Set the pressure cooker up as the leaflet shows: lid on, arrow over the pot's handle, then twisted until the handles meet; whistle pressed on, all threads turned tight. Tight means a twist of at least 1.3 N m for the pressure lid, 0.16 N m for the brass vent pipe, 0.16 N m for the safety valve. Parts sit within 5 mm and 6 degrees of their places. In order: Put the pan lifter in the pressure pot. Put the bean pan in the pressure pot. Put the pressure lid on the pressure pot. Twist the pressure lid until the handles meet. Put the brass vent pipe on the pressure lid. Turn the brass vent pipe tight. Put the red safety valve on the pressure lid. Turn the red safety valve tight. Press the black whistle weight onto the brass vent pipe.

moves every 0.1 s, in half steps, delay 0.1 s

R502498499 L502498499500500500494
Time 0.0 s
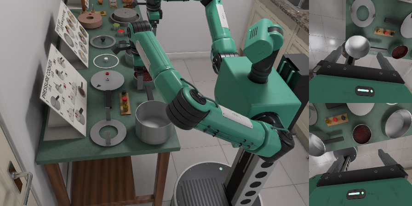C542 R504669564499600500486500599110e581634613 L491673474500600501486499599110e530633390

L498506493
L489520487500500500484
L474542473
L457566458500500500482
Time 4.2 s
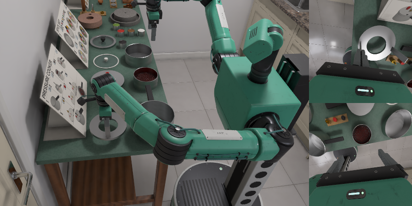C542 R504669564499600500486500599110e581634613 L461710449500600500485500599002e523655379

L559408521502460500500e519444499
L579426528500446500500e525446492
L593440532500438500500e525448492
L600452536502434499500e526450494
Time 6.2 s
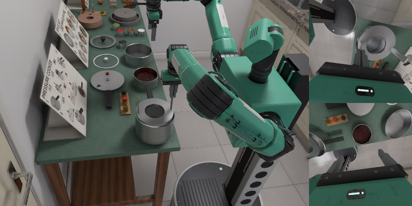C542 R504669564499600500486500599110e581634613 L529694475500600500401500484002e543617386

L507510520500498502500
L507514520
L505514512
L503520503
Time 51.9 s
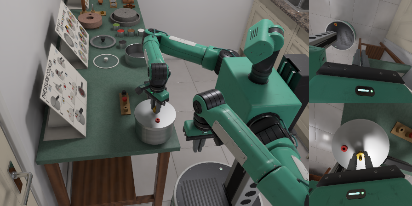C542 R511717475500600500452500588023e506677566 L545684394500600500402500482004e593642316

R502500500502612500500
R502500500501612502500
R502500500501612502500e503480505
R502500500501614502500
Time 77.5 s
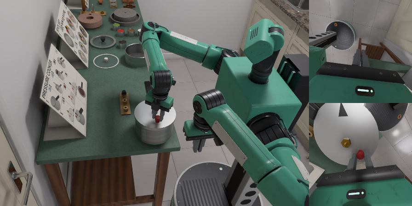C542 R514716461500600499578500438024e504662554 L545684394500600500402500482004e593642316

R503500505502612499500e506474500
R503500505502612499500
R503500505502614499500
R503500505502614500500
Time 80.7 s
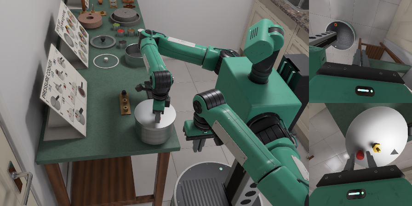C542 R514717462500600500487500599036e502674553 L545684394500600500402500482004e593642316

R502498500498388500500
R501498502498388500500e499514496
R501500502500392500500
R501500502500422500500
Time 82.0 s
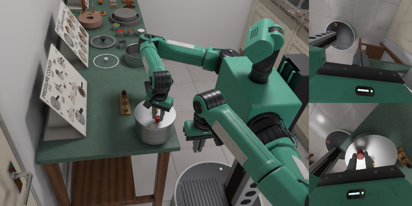C542 R514717462500600500409500540024e501678552 L545684394500600500402500482004e593642316

hold
hold
R501498502500546500500
R501498502500592500500e502486500
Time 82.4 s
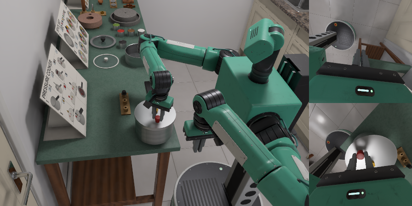C542 R514717462500600500414500552024e501678552 L545684394500600500402500482004e593642316

R501498502502610500500
R501498502502614500500
R501498502502612500500e503480505
R501498502501614502500
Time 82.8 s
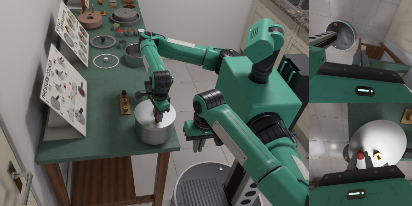C542 R514717461501600499481501598024e502674553 L545684394500600500402500482004e593642316

R501498502501612502500
R501498502502612500500
R501498502502612500500
R501498504502612500500
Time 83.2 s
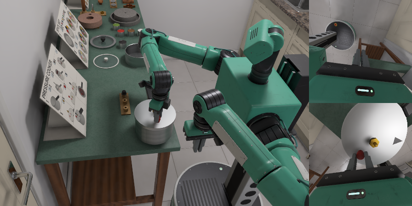C542 R514717461500600499559501580024e502671553 L545684394500600500402500482004e593642316

R501498504502614499500e503478503
R501498504502612499500
R501498504502614499500
R501498504502612500500
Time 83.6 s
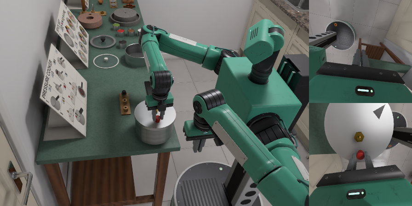C542 R514717461500600499600500510024e503667554 L545684394500600500402500482004e593642316

R501498504502614500500
R503498505502614499500e504476499
R503498505502614500500
R503498505502612500500
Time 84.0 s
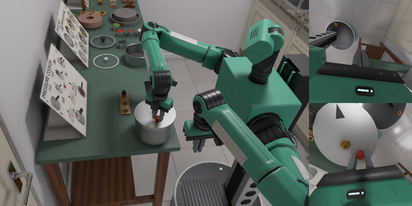C542 R514717461500600500573500432024e504662554 L545684394500600500402500482004e593642316

R503498505502612500500
R503498505502612500500e506474500
R503498505502612500500
R503498505502612500500
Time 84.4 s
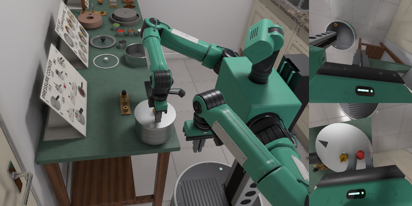C542 R514717461500600499499499400024e505657554 L545684394500600500402500482004e593642316

R503498505502612500500
R503498505502608499500e507474496
R503498503502578499500
R503498503502546500512
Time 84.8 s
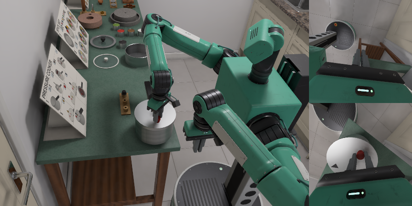C542 R514717461500600499432499427024e507652554 L545684394500600500402500482004e593642316

R501498502502518499500
R501498502
R501498502500500500500
R503500503500492500500
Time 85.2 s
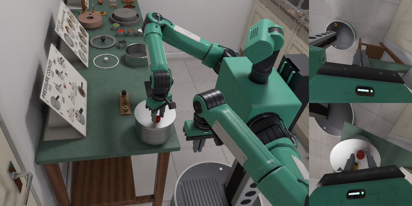C542 R514717462500600500426500433036e507651554 L545684394500600500402500482004e593642316

R501498502500454500500
R501498502498412500500
R501500502498390500500
R501500502498386500500e494524500
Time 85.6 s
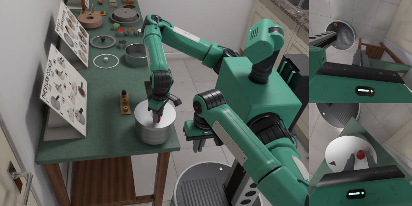C542 R514717462500600500471500404036e505656554 L545684394500600500402500482004e593642316

R502498500500388500500
R502498500500386500500
R504500501498388500500
R501498502498388500500
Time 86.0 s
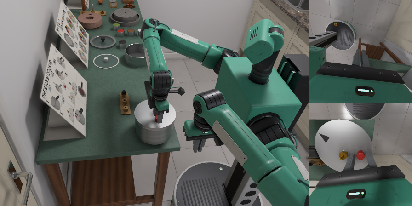C542 R514717461500600500552500415036e504661554 L545684394500600500402500482004e593642316

R501498502498388500500e496520501
R501498502498388500500
R503500503498388500500
R501500502498386500500
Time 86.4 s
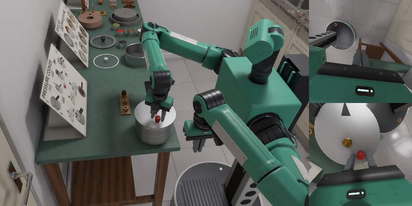C542 R514717462500600500598500482036e503665554 L545684394500600500402500482004e593642316

R501500502500388500500
R502498500500388500500e496512499
R502498500498388500500
R501498502498388500500
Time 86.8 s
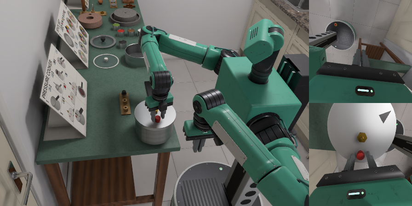C542 R514717461500600500579500561036e502669553 L545684394500600500402500482004e593642316

R503500503500388500500
R502498500500388500500
R502498500498386500500
R501498502498388500500e499516498
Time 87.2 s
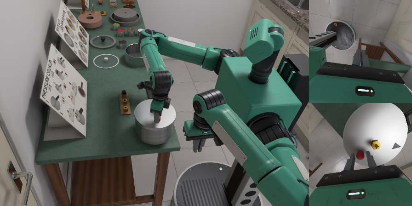C542 R514717461500600500508500600036e502674553 L545684394500600500402500482004e593642316

R503500503500388500500
R501498502500386500500
R502500500498388500500
R502500500498394500500e499512496
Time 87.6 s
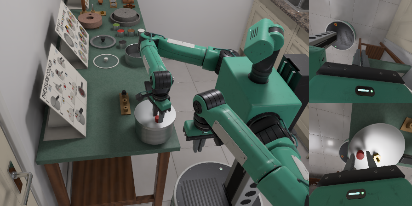C542 R514717461500600500431500573036e501677552 L545684394500600500402500482004e593642316

R501498502500422500500
R501498502500454500500
R501500502500482500500
hold
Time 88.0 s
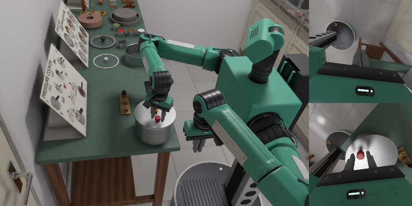C542 R514717461500600500408500540036e501678552 L545684394500600500402500482004e593641316

R501498502500500500500
R503498503500500500484
hold
hold
hold
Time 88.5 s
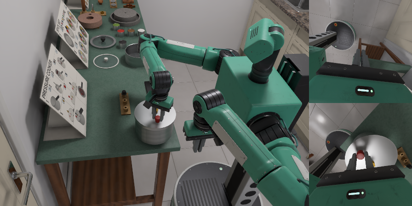C542 R514717462500600500408500540024e501678552 L545684394500600500402500482004e593641316

hold
R501498502500500500495
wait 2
R501498502500546502500
R501498502500594502500
R501498502502612500500e501484502
R501498502502612500500
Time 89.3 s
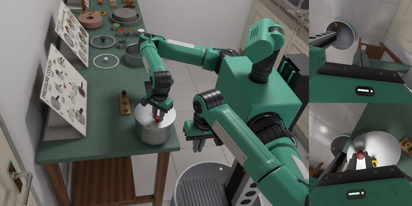C542 R514717462500600500434500575024e501676553 L545684394500600500402500482004e593642316

R501498502502612500500
R501498502501612502500
R501498502501612502500e502480499
R501498502502612500500
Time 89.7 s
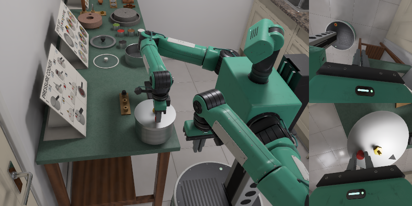C542 R514717461500600499512501599024e502673553 L545684394500600500402500482004e593642316

R501498504502612500500
R501498504502612500500e503478503
R501498504502614500500
R501498504502612499500
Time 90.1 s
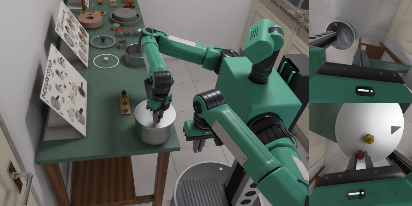C542 R514717461500600499581501558024e502669554 L545684394500600500402500482004e593642316

R501498504502614499500
R501498504502614500500
R501498504502612500500e504476499
R503498505502612499500
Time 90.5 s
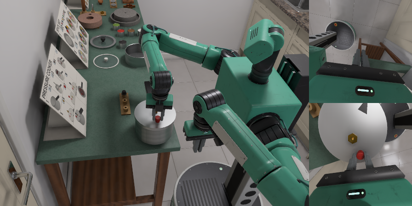C542 R514717461500600499598500478024e503665554 L545684394500600500402500482004e593642316

R503498505502614500500
R503498505502614500500
R503498505502612500500e506474501
R503498505502612500500
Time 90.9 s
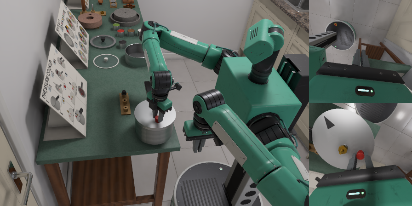C542 R514717461500600499549500413024e504660554 L545684394500600500402500482004e593642316

R503498505502614499500
R503498505502612499500
R503498505502612500500
R503498503502606500500e507470496
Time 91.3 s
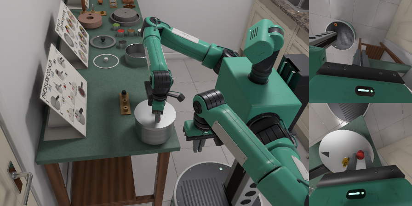C542 R514717461500600499468499405024e506655554 L545684394500600500402500482004e593642316

R503498503502578499500
R503498503502546499512
R503498503502520499500
R501498502
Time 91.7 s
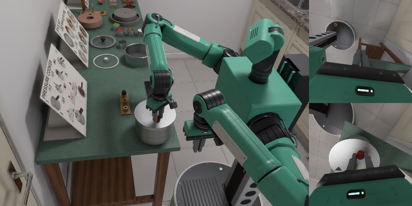C542 R514717461500600500427500432036e507652554 L545684394500600500402500482004e593642316

hold
R501500502500492500500
R501500502500454500500
R501498502498412500500
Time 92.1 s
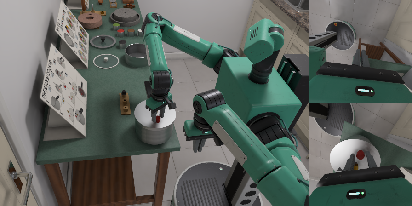C542 R514717462500600500430500429036e506653554 L545684394500600500402500482004e593642316

R501498502498390500500
R503498503498386500500
R504500501500386500500e494520500
R502500500500388502500
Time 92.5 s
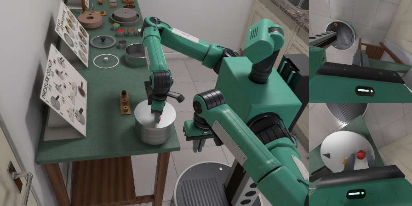C542 R514717462501600500502500400036e505658554 L545684394500600500402500482004e593642316

R502498500498386500500
R501498502498388500500
R501498502498388500500
R501498502498386500500e496520499
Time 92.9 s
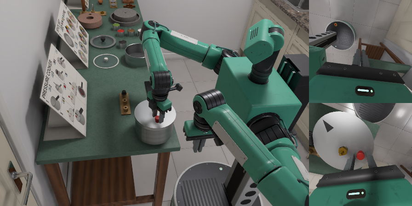C542 R514717461500600500576500435036e503664554 L545684394500600500402500482004e593642316

R501500502500388500500
R501498502500388500500
R504498501498388500500
R502498500498388500500
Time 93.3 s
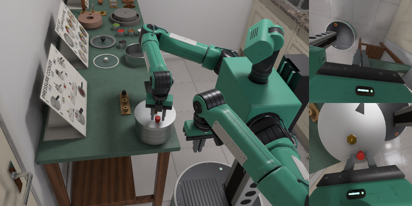C542 R514717462500600500599500513036e503668554 L545684394500600500402500482004e593642316

R501500502500386500500e497516497
R501500502500386500500
R502498500498388500500
R501498502498388500500
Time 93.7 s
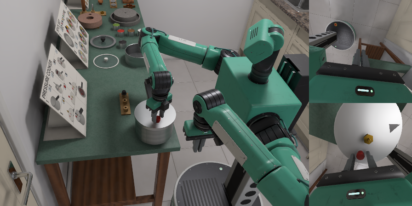C542 R514717462500600500556500583036e502672553 L545684394500600500402500482004e593642316

R501498502500390500500e498512500
R503500503500388500500
R504500501500386500500
R502498500500392500500
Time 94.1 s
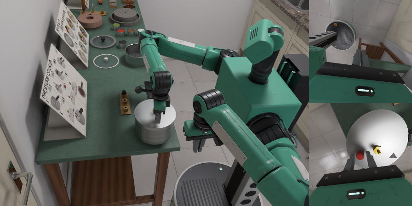C542 R514717462500600500477500597036e501675553 L545684394500600500402500482004e593642316

R501498502500410500500
R501498502500436500500
R501500502500464500500
hold
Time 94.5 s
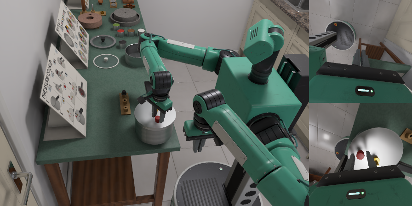C542 R514717462500600500427500568036e501678552 L545684394500600500402500482004e593642316

hold
R501498502500502500484
hold
hold
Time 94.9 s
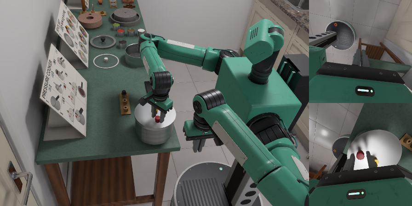C542 R514717462500600500425500567025e501678552 L545684394500600500402500482004e593642316

hold
hold
R501498502500500500495
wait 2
R501498502500546500500e501488502
R501498502500592500500
R501498502500612500500
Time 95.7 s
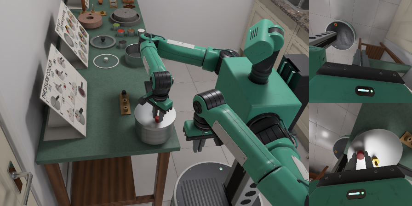C542 R514717462500600500442500582024e501676553 L545684394500600500402500482004e593642316

R501498502500614500500
R501498502502614500500
R501498502502612500500e502482500
R501498502501612502500
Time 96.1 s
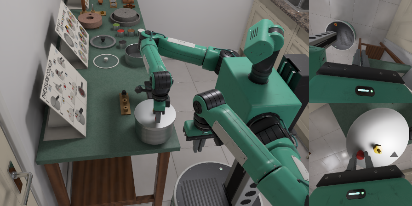C542 R514717461500600500522500597024e502673553 L545684394500600500402500482004e593642316

R501498502502612500500
R501498504502612500500
R501498504502612500500e504478501
R501498504502612500500
